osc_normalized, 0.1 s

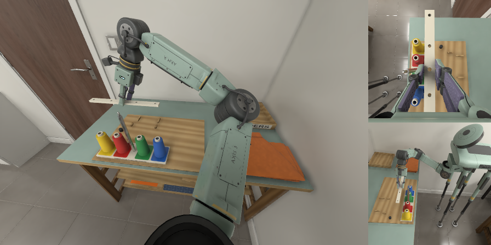R 665 291 1060, 3 44 -90, 100 -4 1, 24. Base. Camera 241 7 1311, 76 7 -64, 9 -100 0

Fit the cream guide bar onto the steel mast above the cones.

[-0.118, -0.002, 0.050, 0.000, 0.000, 0.000, 0.74, 0.000, 0.000, 0.000]
